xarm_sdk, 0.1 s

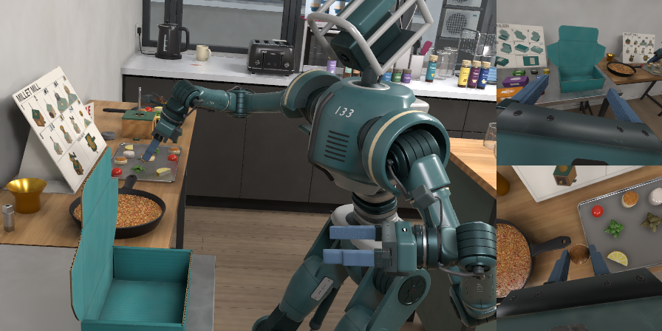R 485 -357 95, 45 -16 -88, -35 -94 -1, 37. L 343 447 222, 83 -53 -17, -56 -82 -15, 110. Base. Camera 763 1106 621, -35 -87 -34, -94 34 8
right.set_servo_cartesian([485.2, -357.4, 95.2, -179.6, -28.4, -20.8])
right.set_gripper_position(282)
left.set_servo_cartesian([342.5, 447.5, 222.2, -138.8, -77.1, -74.6])
left.set_gripper_position(850)
base.move(0.0, 0.0, 0.0)

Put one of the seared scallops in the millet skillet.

right.set_servo_cartesian([512.9, -310.9, 97.2, -179.6, -28.4, -13.8])
right.set_gripper_position(251)
left.set_servo_cartesian([342.5, 447.6, 222.1, -138.8, -77.1, -74.6])
base.move(0.0, -0.1, 0.0)
